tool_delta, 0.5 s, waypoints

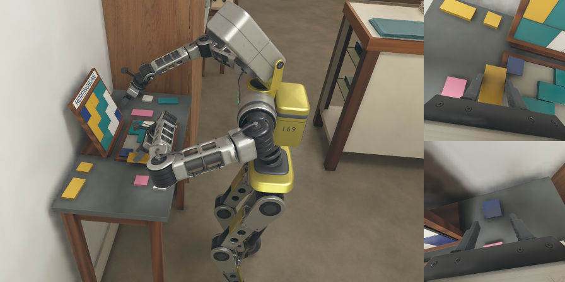R -361 965 1444, -59 81 6, 11 0 99, 66. L -234 959 1066, -56 83 2, 3 0 100, 48. Base. Camera 1017, 4 63 77, 100 -6 0

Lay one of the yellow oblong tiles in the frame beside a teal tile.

R539497538499502502500 L489551507498500503494 B500500500
